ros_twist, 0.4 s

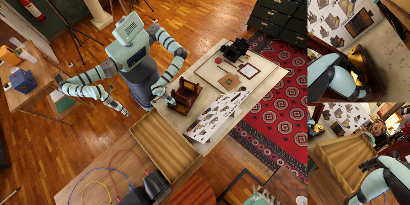R 458 -342 254, 0 0 -100, 99 17 0, 81, tips 13 -10 103, 18 89 104, 3 90 105. L 574 -43 38, 0 0 -100, -90 -44 0, 16, tips 15 -19 104, 12 -59 105, 6 -38 58. Base. Camera 936 -271 1037, -43 12 -89, 63 75 -20

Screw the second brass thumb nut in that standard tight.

right_twist: {linear: {x: 0.000, y: 0.000, z: 0.000}, angular: {x: 0.00, y: 0.00, z: 0.00}}
right_gripper: {position: 0.081}
right_thumb: {thumb_x: 0.000, thumb_y: 0.000, thumb_z: 0.000}
right_index: {index_x: 0.000, index_y: 0.000, index_z: 0.000}
right_middle: {middle_x: 0.000, middle_y: 0.000, middle_z: 0.000}
left_twist: {linear: {x: 0.000, y: 0.000, z: 0.000}, angular: {x: 0.00, y: 0.00, z: 0.00}}
left_gripper: {position: 0.000}
left_thumb: {thumb_x: -0.005, thumb_y: -0.024, thumb_z: -0.005}
left_index: {index_x: 0.005, index_y: 0.024, index_z: -0.004}
left_middle: {middle_x: 0.000, middle_y: 0.000, middle_z: 0.000}
cmd_vel: {linear: {x: 0.000, y: 0.000}, angular: {z: 0.000}}
